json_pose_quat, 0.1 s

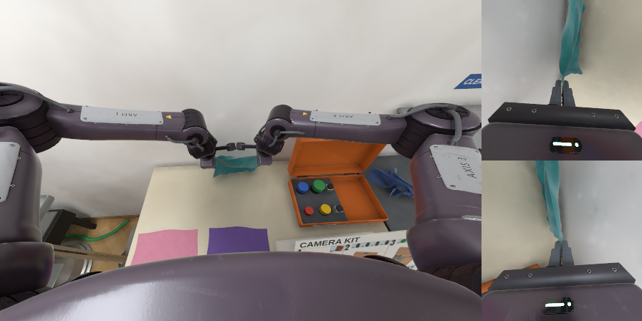R 541 -106 188, 45 1 -89, 89 1 45, 2. L 538 98 188, 45 1 -89, -89 -1 -45, 2. Base. Head -3 54. Camera 130 -4 735, 58 -3 -82, -5 -100 0
{"right": {"position": [0.541, -0.106, 0.188], "rotation": [0.161, 0.683, 0.693, 0.165], "gripper": 0.002}, "left": {"position": [0.538, 0.098, 0.188], "rotation": [0.165, -0.693, 0.683, -0.160], "gripper": 0.002}, "base": [0.000, 0.000, 0.000], "head": [-0.050, 0.949]}

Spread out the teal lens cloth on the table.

{"right": {"position": [0.517, -0.105, 0.164], "rotation": [0.148, 0.686, 0.695, 0.153]}, "left": {"position": [0.515, 0.097, 0.164], "rotation": [0.154, -0.696, 0.686, -0.148], "gripper": 0.001}, "head": [-0.048, 0.949]}
